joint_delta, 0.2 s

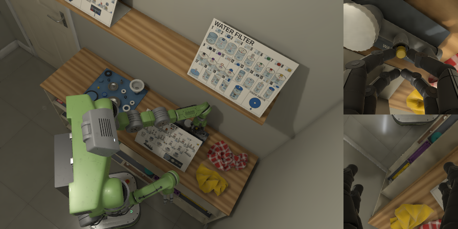R joints -12 -53 92 79 105 165 26, 362 -141 191, 0 0 -100, 0 100 0, 126, tips 18 -74 147, 18 74 147, -18 74 147, -18 -74 147. L joints 8 55 12 21 152 110 -61, 674 246 103, -4 -14 -99, 95 -31 1, 15, tips 19 16 147, 18 -15 146, -18 -8 147, -18 8 147. Torso joints 772. Base. Camera 151 -428 1775, 20 43 -88, 97 -20 12

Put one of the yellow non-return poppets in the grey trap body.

R500499500501500500500500i500500500m500500500 L500484528505489523490507t500504500i500495500m500494500r500506500
